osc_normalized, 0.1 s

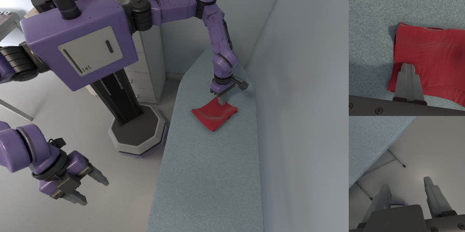R 580 -202 1037, 41 8 -91, 18 -98 0, 59. L 513 371 897, 24 1 -97, 4 -100 0, 0. Camera 745 -19 1512, -42 24 -87, 56 83 -4

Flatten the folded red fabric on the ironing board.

[0.000, 0.000, 0.000, 0.000, 0.000, 0.000, -0.25, 0.000, 0.000, 0.000, 0.000, 0.000, 0.000, 1.00]
